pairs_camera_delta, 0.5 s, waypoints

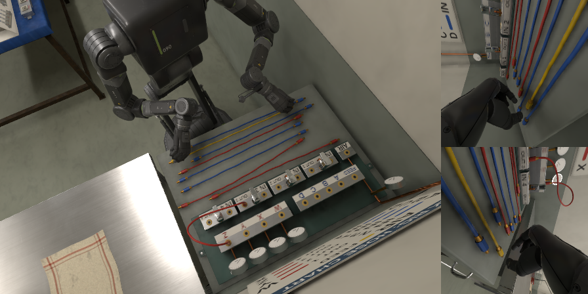R -193 40 1109, -60 56 57, 43 83 -36, 10, tips 16 29 124, 15 65 126, 6 44 74, -10 41 66, -21 39 60. L 294 -184 1163, 70 -4 72, -42 -83 37, 11, tips 15 -29 125, 15 -65 125, 6 -44 74, -10 -40 66, -21 -39 60. Base. Camera 1076, -7 -37 -93

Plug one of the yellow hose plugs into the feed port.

R: position x=+0 y=+0 z=+0 rotation rx=+0.0 ry=+0.1 rz=+0.0 thumb thumb_x=+0 thumb_y=+0 thumb_z=+0 index index_x=+0 index_y=+0 index_z=+0 middle middle_x=+0 middle_y=+0 middle_z=+0 ring ring_x=+0 ring_y=+0 ring_z=+0 little little_x=+0 little_y=+0 little_z=+0 | L: position x=+12 y=-3 z=+6 rotation rx=+0.0 ry=-0.1 rz=+0.0 grip=-8 thumb thumb_x=+0 thumb_y=-6 thumb_z=+0 index index_x=+0 index_y=+4 index_z=+0 middle middle_x=+0 middle_y=+0 middle_z=-1 ring ring_x=+0 ring_y=+0 ring_z=-1 little little_x=+0 little_y=+0 little_z=+0 | base forward=+0 left=+0 turn_left=+0.0
